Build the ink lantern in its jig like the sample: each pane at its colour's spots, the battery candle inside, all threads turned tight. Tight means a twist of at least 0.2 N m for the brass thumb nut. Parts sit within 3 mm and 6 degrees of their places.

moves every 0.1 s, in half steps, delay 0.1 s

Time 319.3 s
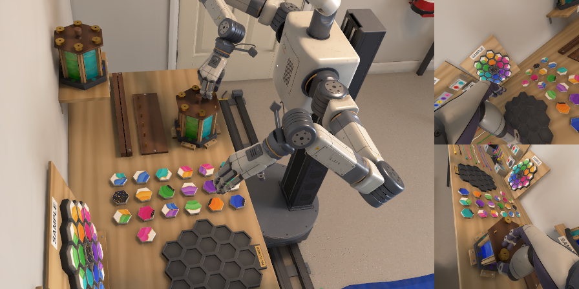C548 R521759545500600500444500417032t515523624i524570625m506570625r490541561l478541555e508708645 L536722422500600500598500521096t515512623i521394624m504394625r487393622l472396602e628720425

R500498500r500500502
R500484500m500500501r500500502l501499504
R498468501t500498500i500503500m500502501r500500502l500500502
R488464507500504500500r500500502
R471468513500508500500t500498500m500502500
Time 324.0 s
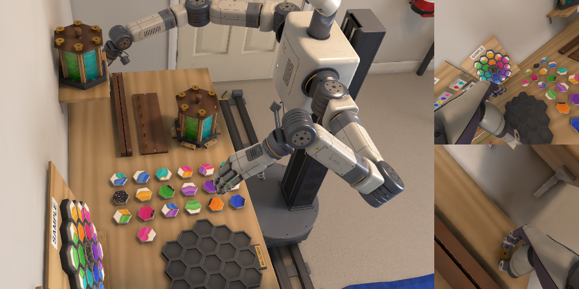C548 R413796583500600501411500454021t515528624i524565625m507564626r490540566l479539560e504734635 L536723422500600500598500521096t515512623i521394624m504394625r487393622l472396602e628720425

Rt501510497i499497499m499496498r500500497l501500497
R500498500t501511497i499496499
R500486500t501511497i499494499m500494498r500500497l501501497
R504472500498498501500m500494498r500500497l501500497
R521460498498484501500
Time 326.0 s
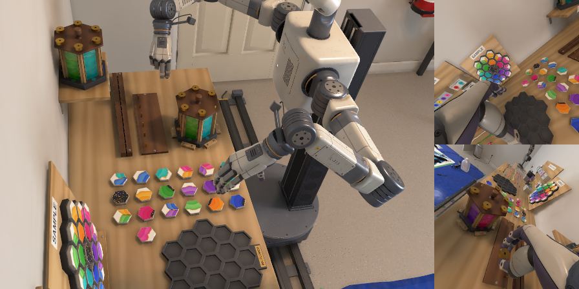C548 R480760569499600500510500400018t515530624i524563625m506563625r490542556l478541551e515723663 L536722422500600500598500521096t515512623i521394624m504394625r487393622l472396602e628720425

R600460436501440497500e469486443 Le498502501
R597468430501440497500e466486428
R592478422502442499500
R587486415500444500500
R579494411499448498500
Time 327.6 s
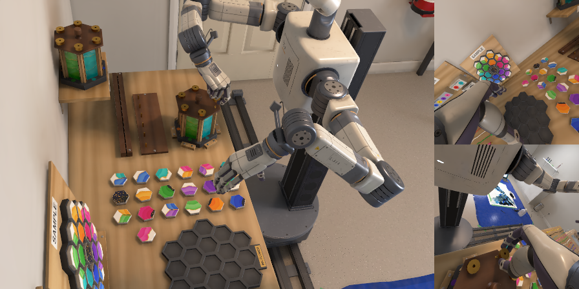C548 R524751530500600500584500446018t515530624i524563625m506563625r490542556l478541551e502719619 L536722422500600500598500521096t515512623i521394624m504394625r487393622l472396602e628720425

R501520502
R500524504
R499522503
R500516500
R501512497
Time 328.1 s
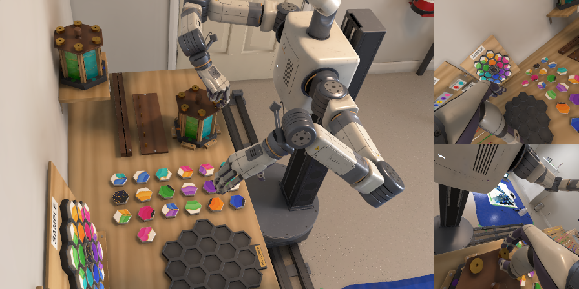C548 R524755531500600500584500446018t515530624i524563625m506563625r490542556l478541551e502722620 L536722422500600500598500521096t515512623i521394624m504394625r487393622l472396602e628720425

R500506496
R500506496
R501506497
R500506500
R500504500
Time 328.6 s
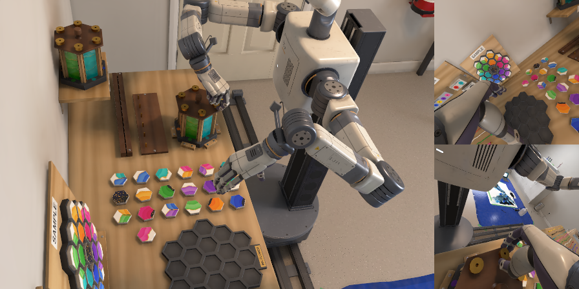C548 R525757530500600500584500446018t515530624i524563625m506563625r490542556l478541551e502723620 L536722422500600500598500521096t515512623i521394624m504394625r487393622l472396602e628720425

hold
hold
hold
R502504499500508500500
R502508499500518500500t501509498i499495498r500501500
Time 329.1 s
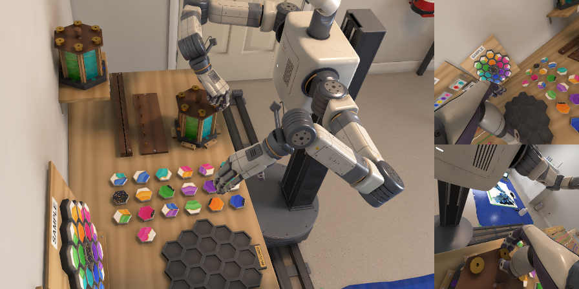C548 R525758530500600500584500446018t515530624i524563625m506563625r490542556l478541551e502724620 L536722422500600500598500521096t515512623i521394624m504394625r487393622l472396602e628720425

R500508500500536500500
R500502500500556500500e504482548
R500502500500578500500m500497499
R500502500500594500500i499497499e512438558
R500502500500596500500
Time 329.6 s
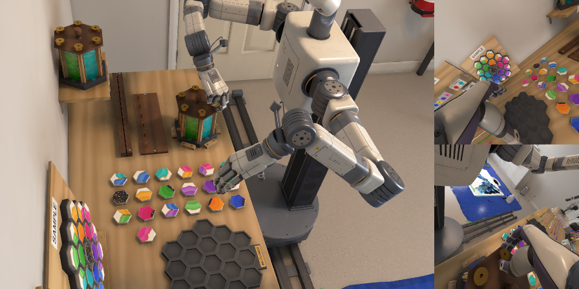C548 R525758530500600500559501420018t514529624i523562625m506562625r490543556l478541551e503721628 L537722422500600500598500521096t515512623i521394624m504394625r487393622l472396602e628720425

R500502500500592500500t503510498
R502502499499590498500
R502502499500592500500e505464490
R502502499500594500500
R502502499500598500500
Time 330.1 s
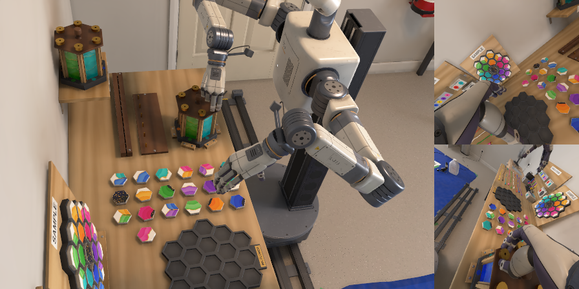C548 R525758530500600501484501401018t514529624i523562625m506563625r490543556l478541551e505706634 L536722422500600500598500521096t515512623i521394624m504394625r487393622l472396602e628720425

R501502497500606500500
R501502497501614502500
R501502497501618502500
R501502497503618501500e516472376
R501502497502620499500e530456379
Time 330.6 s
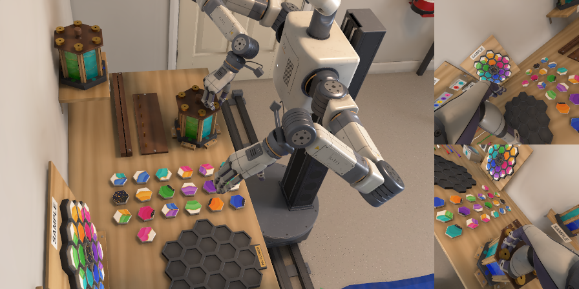C548 R525758530501600499413500451018t514529624i523563625m506563625r490543556l478541551e506698615 L536722423500600500598500521096t515512623i521394624m504394625r487393622l472396602e628720425

R501502497502620499500e545442388
R502500499503622501500
R502500499503620501500e531494413
R499502498502620499500
R499502498502608499500t502505499i500497500m500497499
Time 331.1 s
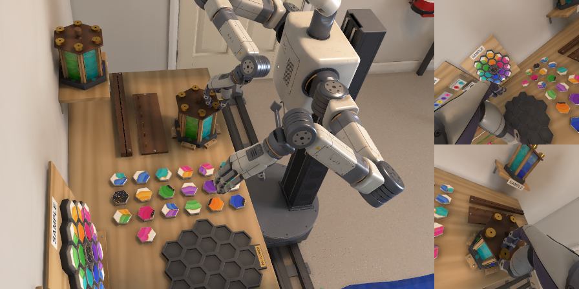C548 R525758530500600499412500548018t514530624i523563625m506563625r490543556l478541551e514690590 L537722422500600500598500521096t515512623i521394624m504394625r487393622l472396602e628720425

R502502499502582499500t500501500i500499500m500499500e522490463
R502502499501558497500t500498500i500502500m500502500e554426468
R502500499501536497500t500496500i500504500m500504500e559416475
R502498499499518498500t501493500i500508500m500508500r500499502l500499501
R502500499i500508500m500507500r500497503l500499503
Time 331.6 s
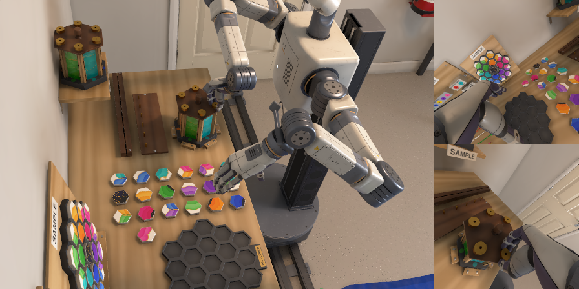C548 R524759530499600500460500592022t514528624i524565625m506565625r490543556l478541551e523682581 L536722422500600500598500521096t515512623i521394624m504394625r487393622l472396602e628720425

Rm500504500r500498506l501498504
Ri500502500r500499504l501499505
Rr500500503l501499503
Rr500500502
Rr500500502l500500502
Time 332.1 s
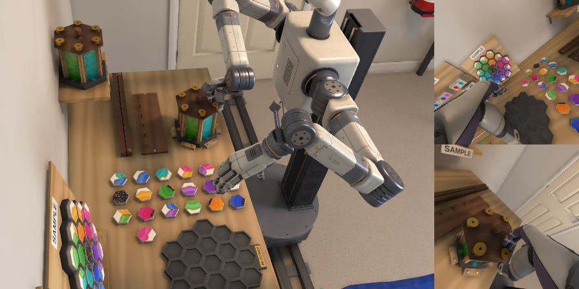C548 R525759530500600500462500592035t515522624i524572625m506572625r490541562l479539556e523681581 L536723422500600500598500521096t515512623i521394624m504394625r487393622l472396602e628720425

Rr500500502
R500496500500482500500r500500502e490508508
R503490501500456500500r500500502l501500502e472528522
R501486502500424500500r500500502e456546536
R499488503500400500500e459530550
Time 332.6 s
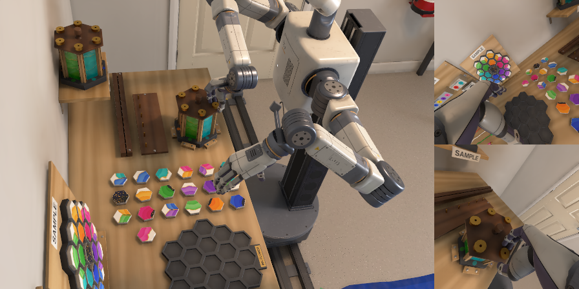C548 R525758530500600500450500587035t515522624i524572625m506572625r490540565l478539558e521683582 L537723422500600500598500521096t515512623i521394624m504394625r487393622l472396602e628720425

R498490501500386500500
R500494500500382500500
R502498499500378500500
R500500500498380501500e473508603
R500500500498378501500
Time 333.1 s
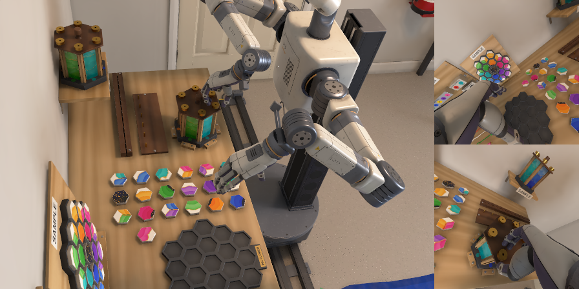C548 R525756530501600501401501510035t515522624i524572625m506572625r490540566l479539559e513687598 L537722422500600500598500521096t515512623i521394624m504394625r487393622l472396602e628720425

R501500502500380500500e476532621
R501502502500382500500
R498502501499386498500e487548606
R498500501499392498500
R497500499497400499500
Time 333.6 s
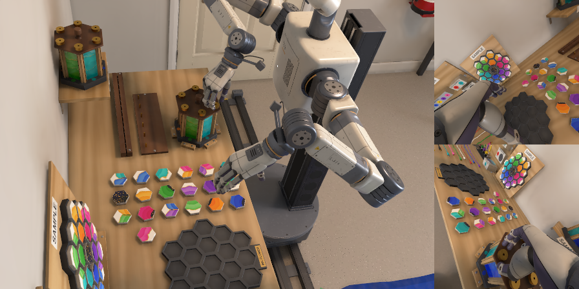C548 R525756530500600501439501421035t515522624i524572625m506572625r490540566l479539559e507695625 L536722422500600500598500521096t515512623i521394624m504394625r487393622l472396602e628720425

R499500498497408499500
R497500499499412498500
R497500499500412500500e483582496
R497502499500408500500e480602476
R500502500500400500500
